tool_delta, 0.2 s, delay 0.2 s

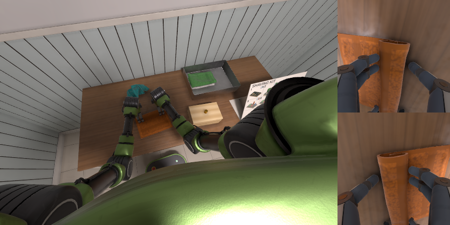R -68 849 421, 9 97 -24, 35 -26 -90, 58, tips 0 -38 145, 12 36 146, -12 37 146. L -216 849 362, 10 96 -24, -36 26 90, 57, tips 0 38 145, 12 -36 147, -12 -36 147. Base. Camera 875, 0 90 43, 100 0 0

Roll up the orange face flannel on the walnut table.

R500500500496500500497t500502500i500498500m500497500 L500500500504500500497t500498500i500500500m500502499 B500500500
